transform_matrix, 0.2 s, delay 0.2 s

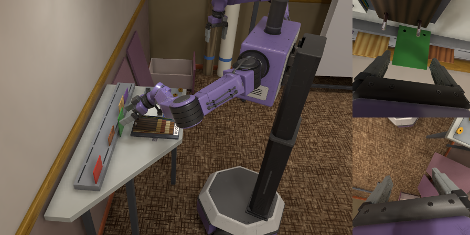R 383 -291 257, 0 0 -100, 62 79 0, 94. L 552 355 98, 72 30 -63, -38 92 0, 94. Base. Camera -114 1199 935, 34 -70 -63, -89 -45 2
right matrix: -0.787 0.617 0.002 0.383 0.617 0.787 0.004 -0.291 0.001 0.005 -1.000 0.257; gripper: 0.094
left matrix: -0.579 -0.383 0.720 0.552 -0.240 0.924 0.298 0.355 -0.779 0.000 -0.627 0.098; gripper: 0.094
base: 0.000 0.000 0.000

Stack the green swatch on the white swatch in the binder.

left matrix: -0.579 -0.382 0.720 0.563 -0.240 0.924 0.297 0.360 -0.779 -0.001 -0.627 0.088; gripper: 0.082
